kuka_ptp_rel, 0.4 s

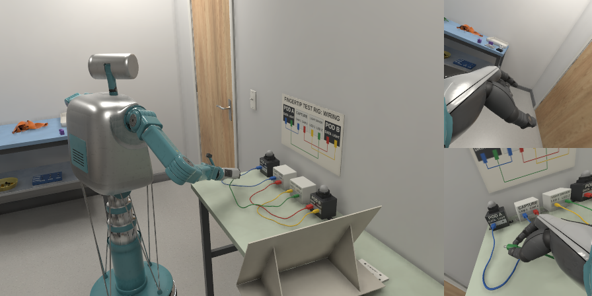R joints -12 65 -20 115 155 35 -23, 461 -362 64, 65 52 -55, 62 -78 0, 2, tips 16 35 124, 16 57 125, 7 45 63. L joints 53 87 -119 137 -35 -96 -150, 317 452 114, 91 0 -42, 0 -100 0, 57, tips 15 2 124, 15 -96 125, 6 -44 74. Torso joints 337. Base. Camera -719 -1606 849, 62 70 -35, 74 -68 -4

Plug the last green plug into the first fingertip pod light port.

R: PTP_REL {A1 12.67, A2 -12.41, A3 -5.28, A4 -1.94, A5 3.69, A6 19.59, A7 -7.48}
R: GRIP(0.0)
L: GRIP(56.5)
